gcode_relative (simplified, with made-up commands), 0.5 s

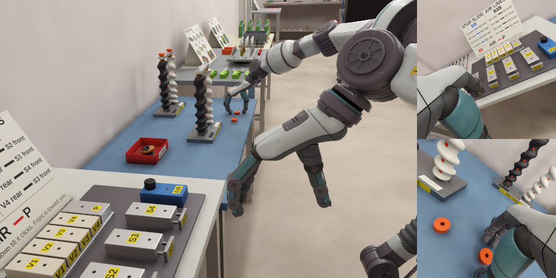R 523 -985 23, 0 1 -100, 99 -12 -1, 52, tips 22 21 154, 33 94 155, 9 94 154. L 543 345 329, 0 0 -100, -100 0 0, 119, tips 22 14 152, 30 -130 154, 6 -130 154. Base. Camera 650 850 664, 2 -92 -40, -100 0 -4

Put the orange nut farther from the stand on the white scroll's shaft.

T1 G91 G1 X0.0 Y0.0 Z0.0 A0.0 B0.0 C0.0 S42.1
T1 M100 (thumb) 0.1 4.8 0.0
T1 M100 (index) 0.0 -5.7 0.0
T1 M100 (middle) 0.6 -5.0 0.0
